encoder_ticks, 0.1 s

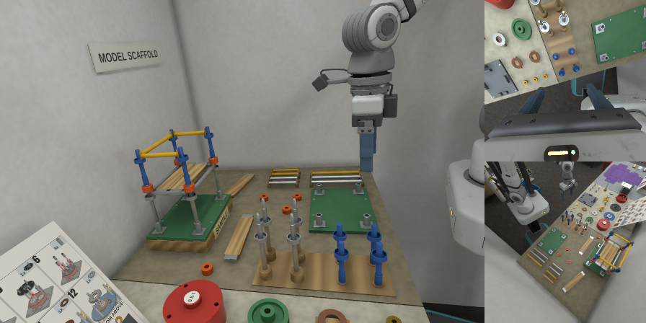R joints -48 6 117 0 57 45, 334 302 1099, 0 0 -100, 5 -100 0, 84. Torso joints 528. Base. Camera 263 864 1317, 50 -79 -35, -86 -49 -14
1506,2113,3383,2049,2696,2556,84,528,0,0,2048

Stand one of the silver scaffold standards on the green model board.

1561,2185,3337,2049,2670,2455,44,528,0,0,2048
